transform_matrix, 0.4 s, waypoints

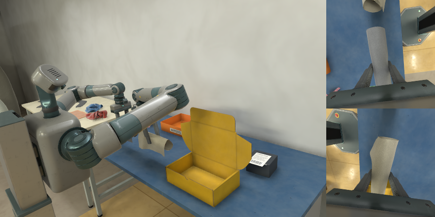R 531 -47 164, 0 -29 -96, 100 1 -1, 57. L 534 260 163, 0 0 -100, -100 -1 0, 51. Base. Camera -223 -1072 751, 61 73 -31, 74 -66 -11
right matrix: -0.009 1.000 -0.004 0.531 0.956 0.007 -0.294 -0.047 -0.294 -0.006 -0.956 0.164; gripper: 0.057
left matrix: 0.009 -1.000 -0.002 0.534 -1.000 -0.009 -0.004 0.260 0.004 0.002 -1.000 0.163; gripper: 0.051
base: 0.000 0.000 0.000

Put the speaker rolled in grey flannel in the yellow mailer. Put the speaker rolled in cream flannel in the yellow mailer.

right matrix: -0.008 1.000 -0.003 0.530 0.956 0.007 -0.293 -0.048 -0.293 -0.005 -0.956 0.165; gripper: 0.048
left matrix: 0.008 -1.000 -0.001 0.534 -1.000 -0.008 -0.003 0.259 0.003 0.001 -1.000 0.164; gripper: 0.036
base: -0.002 -0.013 0.000
